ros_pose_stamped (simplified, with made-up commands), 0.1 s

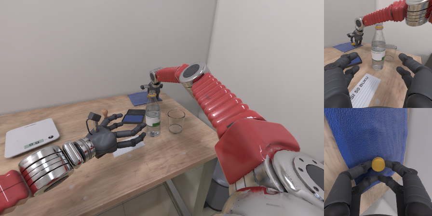R 727 -687 27, 52 -31 -80, 68 -42 60, 25, tips 18 -20 147, 18 22 147, -18 6 143, -18 -6 143. L 443 -286 129, 12 -98 -13, -99 -12 0, 94, tips 18 55 146, 18 -55 147, -18 -55 147, -18 56 147. Camera 116 -70 403, 56 -67 -48, -77 -64 0
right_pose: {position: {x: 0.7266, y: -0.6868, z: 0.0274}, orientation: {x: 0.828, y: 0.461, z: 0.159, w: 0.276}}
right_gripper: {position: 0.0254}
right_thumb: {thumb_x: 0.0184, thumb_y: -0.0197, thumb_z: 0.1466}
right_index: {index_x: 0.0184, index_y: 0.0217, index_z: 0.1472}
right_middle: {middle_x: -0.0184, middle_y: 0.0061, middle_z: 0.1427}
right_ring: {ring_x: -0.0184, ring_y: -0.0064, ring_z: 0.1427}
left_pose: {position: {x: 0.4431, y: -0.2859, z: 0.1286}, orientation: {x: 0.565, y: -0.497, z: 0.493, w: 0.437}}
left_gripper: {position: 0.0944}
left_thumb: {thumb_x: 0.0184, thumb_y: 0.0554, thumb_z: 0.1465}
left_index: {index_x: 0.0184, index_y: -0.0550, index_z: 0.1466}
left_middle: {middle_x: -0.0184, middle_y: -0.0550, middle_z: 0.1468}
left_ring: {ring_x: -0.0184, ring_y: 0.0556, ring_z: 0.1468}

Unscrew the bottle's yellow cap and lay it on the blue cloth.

right_pose: {position: {x: 0.7261, y: -0.6868, z: 0.0296}, orientation: {x: 0.828, y: 0.461, z: 0.159, w: 0.277}}
right_gripper: {position: 0.0106}
right_thumb: {thumb_x: 0.0184, thumb_y: -0.0097, thumb_z: 0.1436}
right_index: {index_x: 0.0184, index_y: 0.0057, index_z: 0.1421}
right_middle: {middle_x: -0.0184, middle_y: 0.0051, middle_z: 0.1427}
right_ring: {ring_x: -0.0184, ring_y: -0.0054, ring_z: 0.1427}
left_pose: {position: {x: 0.4432, y: -0.2858, z: 0.1286}, orientation: {x: 0.565, y: -0.497, z: 0.493, w: 0.437}}
left_gripper: {position: 0.0949}
left_thumb: {thumb_x: 0.0184, thumb_y: 0.0551, thumb_z: 0.1465}
left_index: {index_x: 0.0184, index_y: -0.0554, index_z: 0.1466}
left_middle: {middle_x: -0.0184, middle_y: -0.0553, middle_z: 0.1467}
left_ring: {ring_x: -0.0184, ring_y: 0.0560, ring_z: 0.1467}
